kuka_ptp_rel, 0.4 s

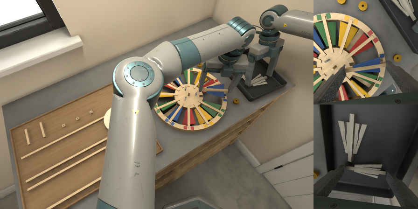R joints 97 47 -110 72 -76 95 -165, 621 -441 893, -32 -4 -94, 14 -99 0, 111. L joints 98 -13 -99 64 102 -84 -126, 595 -201 946, -2 1 -100, -37 -93 0, 106. Torso joints 674. Base. Camera 248 128 1549, 50 -12 -86, -28 -96 -3

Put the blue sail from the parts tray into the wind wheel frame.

R: PTP_REL {A1 4.48, A2 -0.04, A3 0.92, A4 -0.32, A5 0.33, A6 1.97, A7 13.28}
L: PTP_REL {A1 -2.50, A2 -2.69, A3 -1.90, A4 -6.63, A5 2.15, A6 -2.06, A7 -3.99}
L: GRIP(96.0)
